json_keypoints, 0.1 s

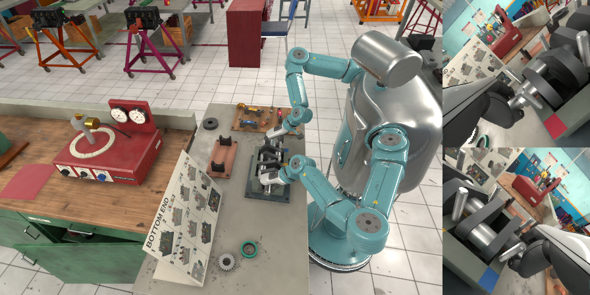R 436 17 68, 0 0 -100, 100 0 0, 9, tips 15 39 122, 23 67 124, 6 59 123. L 438 276 70, 1 0 -100, -100 0 -1, 0, tips 16 -42 122, 24 -58 124, 6 -50 123. Base. Camera 434 907 938, 20 -69 -70, -98 -21 -7
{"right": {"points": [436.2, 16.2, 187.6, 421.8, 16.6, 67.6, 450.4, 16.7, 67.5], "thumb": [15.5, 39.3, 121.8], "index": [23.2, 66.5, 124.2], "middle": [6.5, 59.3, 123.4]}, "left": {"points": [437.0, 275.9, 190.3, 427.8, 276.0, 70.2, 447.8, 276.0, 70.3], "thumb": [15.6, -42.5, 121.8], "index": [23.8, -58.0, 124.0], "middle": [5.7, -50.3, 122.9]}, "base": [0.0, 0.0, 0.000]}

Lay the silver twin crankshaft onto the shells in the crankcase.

{"right": {"points": [434.9, 16.3, 186.4, 419.1, 16.1, 66.5, 449.5, 16.3, 66.4], "thumb": [15.5, 38.2, 121.8], "index": [23.3, 67.5, 124.2], "middle": [6.4, 60.9, 123.5]}, "left": {"points": [435.9, 275.5, 188.9, 426.0, 275.8, 68.9, 446.0, 275.7, 68.9], "thumb": [15.6, -41.6, 121.7], "index": [23.9, -59.1, 124.0], "middle": [5.7, -51.4, 123.0]}, "base": [-0.1, -0.2, 0.000]}
